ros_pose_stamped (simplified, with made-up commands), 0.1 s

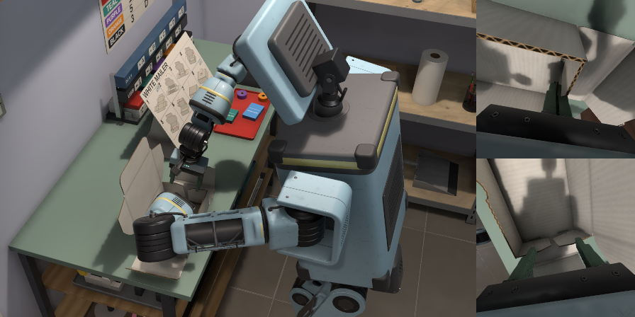R 480 -61 86, 18 2 -98, 98 11 18, 75. L 476 162 29, 39 4 -92, -10 99 0, 2. Base. Camera -147 1141 1447, 25 -69 -68, -94 -35 1
right_pose: {position: {x: 0.4796, y: -0.0614, z: 0.0863}, orientation: {x: 0.664, y: 0.742, z: 0.068, w: 0.062}}
right_gripper: {position: 0.0750}
left_pose: {position: {x: 0.4758, y: 0.1620, z: 0.0285}, orientation: {x: -0.050, y: 0.978, z: 0.012, w: 0.202}}
left_gripper: {position: 0.0021}
base: {forward: 0.0000, left: 0.0000, turn_left: 0.000}

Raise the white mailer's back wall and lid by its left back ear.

right_pose: {position: {x: 0.4828, y: -0.0630, z: 0.0725}, orientation: {x: 0.666, y: 0.745, z: 0.032, w: 0.026}}
right_gripper: {position: 0.0719}
left_pose: {position: {x: 0.4767, y: 0.1627, z: 0.0236}, orientation: {x: -0.050, y: 0.979, z: 0.013, w: 0.196}}
left_gripper: {position: 0.0262}
